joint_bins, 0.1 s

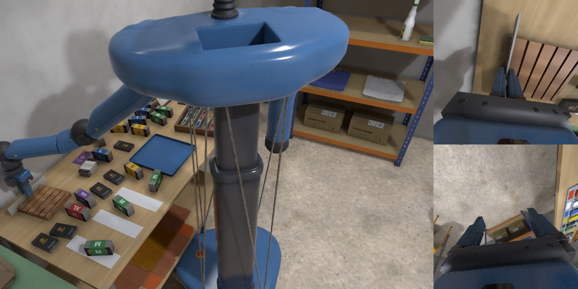R joints 20 -6 136 0 -111 34, 396 -331 142, 30 -11 -95, 78 60 18, 94. L joints 84 47 39 0 -86 66, 142 818 42, 0 0 -100, -49 -87 0, 10. Torso joints 681. Base. Camera -924 184 1040, 76 -12 -63, -18 -98 -3

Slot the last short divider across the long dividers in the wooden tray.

128 128 128 128 128 128 255 128 128 128 128 128 128 0 128 128 128 128
